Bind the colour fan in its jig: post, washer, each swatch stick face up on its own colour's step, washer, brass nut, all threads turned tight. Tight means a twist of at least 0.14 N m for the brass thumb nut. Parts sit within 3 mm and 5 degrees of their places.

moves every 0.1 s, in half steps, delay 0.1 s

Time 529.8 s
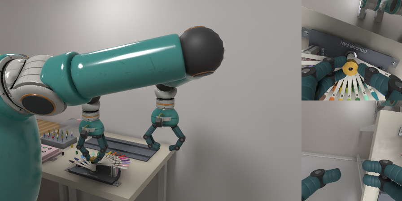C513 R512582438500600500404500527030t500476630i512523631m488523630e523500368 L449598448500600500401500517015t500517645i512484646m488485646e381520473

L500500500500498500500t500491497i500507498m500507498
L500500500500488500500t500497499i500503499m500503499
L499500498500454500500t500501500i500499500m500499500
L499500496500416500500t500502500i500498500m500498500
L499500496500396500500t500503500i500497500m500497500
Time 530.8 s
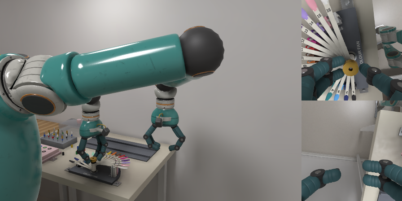C513 R512582438500600500404500527030t500476630i512523631m488523630e523501368 L449598447500600500444500417023t500521645i512480646m488481647e382519472

L501500502499390498500t500501500i500499500m500498500
L501500502501390497500
L501500502502390499500
L503498501500388500500
L503500501500388500500
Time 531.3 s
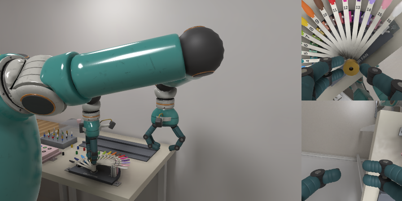C513 R512582438500600500404500527030t500476630i512523631m488523630e523500368 L450598448500600500541500409025t500522645i512480646m488479647e382519472

L501500502502390499500
L499500503502390499500
L499500503502390499500
L501500502500390500500
L500500500500390500500
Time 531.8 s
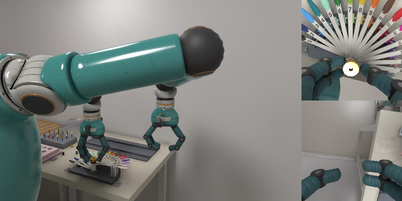C513 R512582438500600500404500527030t500476630i512523631m488523630e523500368 L450598448500600500598500478025t500522645i512480646m488479647e382519472

L498500501502390499500
L498500501502390499500
L498500501501390497500
L498500501501390497500
L498500501500390500500
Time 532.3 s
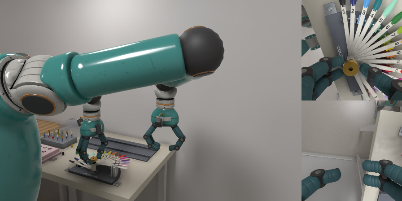C513 R512582438500600500404500527030t500476630i512523631m488523630e523500368 L450598448500600500562500579025t500522645i512480646m488479647e382519472

L498500501500390500500
L498500501500388500500
L497500499501388497500
L499500498502390499500
L499500498500398500500t500497500i500503500m500504500
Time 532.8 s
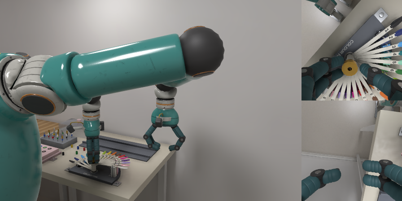C513 R512582438500600500404500527030t500476630i512523631m488523630e523500368 L449598449500600500465500593025t500522645i512480646m488479647e381518472

L499500498500438500500t500496500i500504500m500505500e502492499
Lt500496500m500505500
Lm500502499
Lt500491497i500507498m500507497
Lt500484493i500512496m500513495
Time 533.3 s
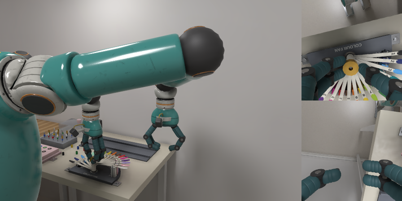C513 R512582438500600500404500527030t500476630i512523631m488523630e523500368 L449598448500600501426499567019t500518645i512482646m488483647e382517472

Lt500483492i500513495m500513495
L500500500500508500500t500485494
L503500501500550500500m500512496
L504500502498594501500t500489496i500510497m500510497
L504500502498614501500t500490496i500508497m500508497
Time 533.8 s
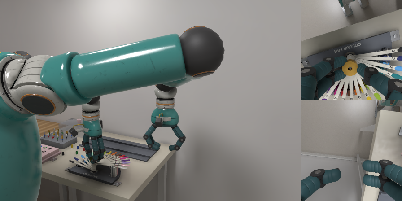C513 R512582438500600500404500527030t500476630i512523631m488523630e523500368 L449598448500600501437499577015t500516644i512484646m488484646e382517472

L503500501500618500500t500491497i500507498m500507498
L502500499500618500500t500492497
L502500499499618503500
L501500497499618503500t500492497m500506498
L501500497500620500500i500507498
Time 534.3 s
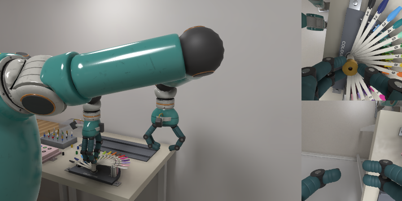C513 R512582438500600500404500527030t500476630i512523631m488523630e523500368 L450598448500600500538500592015t500516645i512484646m488484646e382518472

L501500497500620500500t500493497
L501500497498618501500i500506498
L501500497498618501500
L499500498500620500500
L498500497500620500500i500507497
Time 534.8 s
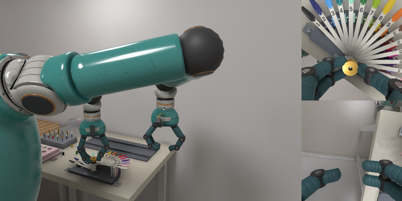C513 R512582438500600500404500527030t500476630i512523631m488523630e523500368 L450598448500600500600500508016t500517645i512484646m488484646e382519472

L497500499501618502500t500492497
L497500499499618503500
L497500499498620501500t500491497
L497500499498620501500m500507498
L497500502500620500500t500489496i500509497m500508497
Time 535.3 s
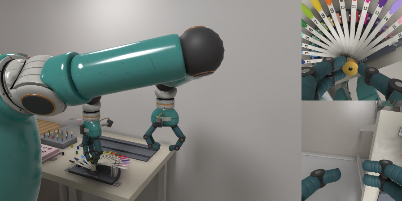C513 R512582438500600500404500527030t500476630i512523631m488523630e523500368 L450598447500600500552500415016t500517645i512484646m488484646e382519472

L497500502500618500500t500491497i500507498m500507498
L499500503500618500500t500490496i500508497
L499500503501618502500t500492497i500507498m500506498
L499500503499618503500
L499500503498620501500
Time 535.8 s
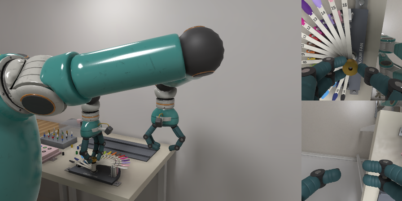C513 R512582438500600500404500527030t500476630i512523631m488523630e523500368 L449598448500600500457500410015t500517645i512484646m488484646e381519472

L499500503498620501500
L499500503500620500500
L501500502500610500500t500490496i500508497m500507497
L501500502500570500500t500492497i500507497m500506498
L500500500
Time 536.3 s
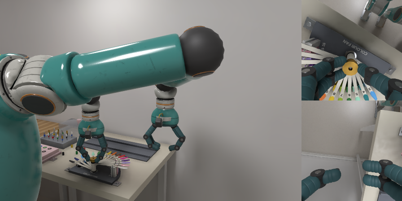C513 R512582438500600500404500527030t500476630i512523631m488523630e523500368 L449598448500600500400500506015t500517645i512484646m488484646e381520473

Li500507498
hold
Lt500494498i500505499m500505499
Lt500498499i500502499m500502499
L500500500500490500500t500501500i500499500m500499500
L501500497500454500500t500502500i500498500m500498500
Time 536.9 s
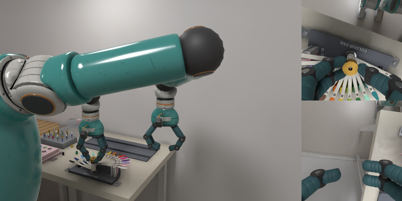C513 R512582438500600500404500527030t500476630i512523631m488523630e523500368 L449598448500600500401500516017t500517645i512483646m488484647e381520473

L499500496500416500500t500503500i500497500m500497500
L499500496500396500500t500502500
L501500497500392500500
L502500499502390499500m500498500
L502500499502390499500t500501500
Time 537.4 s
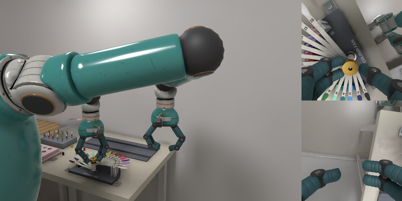C513 R512582438500600500404500527030t500476630i512523631m488523630e523500368 L449598448500600500421500439023t500520645i512480646m488481647e381520472

L502500499500390500500
L503500501499390498500
L503500501502388499500t500501500i500499500
L501500502502388499500
L501500502502390499500
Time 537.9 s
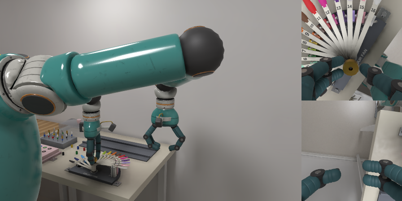C513 R512582438500600500404500527030t500476630i512523631m488523630e523500368 L450598447500600500512500401025t500521645i512480646m488479647e382519472

L501500502502390499500
L503500501499390498500
L501500502499390498500
L501500502502390499500
L501498502502390499500
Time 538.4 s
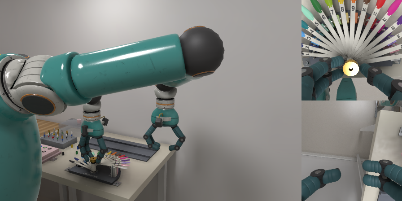C513 R512582438500600500404500527030t500476630i512523631m488523630e523500368 L450598448500600500591500458025t500522645i512479646m488479647e382519472

L501500502500390500500
L499500503500390500500
L498500501502390499500
L498500501502390499500
L498500501499390498500
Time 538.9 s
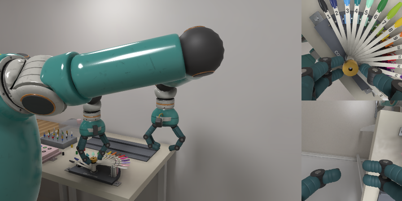C513 R512582438500600500404500527030t500476630i512523631m488523630e523500368 L450598448500600501583500555025t500522645i512479646m488479647e382519472

L498500501499388498500
L498500501500388500500
L498500501502398499500t500497500i500503500m500504500
L497500499502438499500t500496500i500504500m500505500
L500500500500480500500m500505500
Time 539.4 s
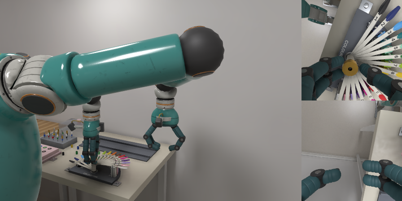C513 R512582438500600500404500527030t500476630i512523631m488523630e523500368 L450598449500600500508500600024t500521645i512480646m488480647e382518472

L500500500t500496501i500504501m500505500
Lt500501500i500504500m500500499
Li500505500
Lt500494498i500503498m500505498
Lt500485495i500507497m500511497
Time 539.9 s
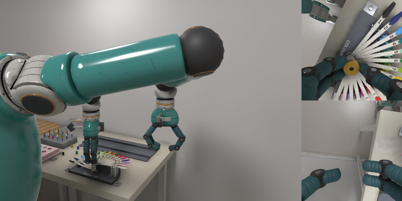C513 R512582438500600500404500527030t500476630i512523631m488523630e523500368 L449598448500600500499500600019t500520645i512485647m488483646e382518472

L502500499500524500500i500507497
L503500498500564500500t500486494i500510496m500511496
L503500498498592501500t500486494i500511496m500513496
L502500499499602503500
L499500498500604500500
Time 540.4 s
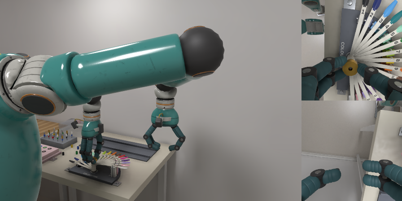C513 R512582438500600500404500527030t500476630i512523631m488523630e523500368 L450598448500600500547500588015t500516645i512484646m488485646e382519472

L499500498500606500500
L499500498500606500500
L499500498501604502500
L500500500501604502500t500485494i500512496m500513495
L500500500498604501500m500514494
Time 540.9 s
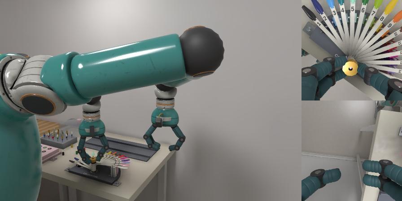C513 R512582438500600500404500527030t500476630i512523631m488523630e523500368 L450598448500600500598500521015t500516645i512485646m488485647e382519472

L498500501498604501500t500484493i500512495
L497500499500604500500
L498500501500592500500i500513495m500514494
L498500501501570502500t500483493m500515494
L498500501501554502500
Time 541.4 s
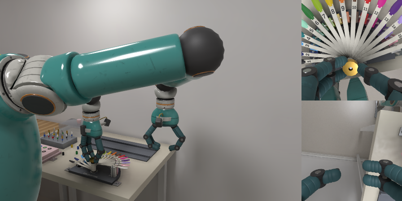C513 R512582438500600500404500527030t500476630i512523631m488523630e523500368 L450598448500600500571500429014t500516645i512485646m488485646e382519472

L500500500500550500500
L498500501498550501500
L498500501498550501500
L500500500500548500500
L500500500500548500500
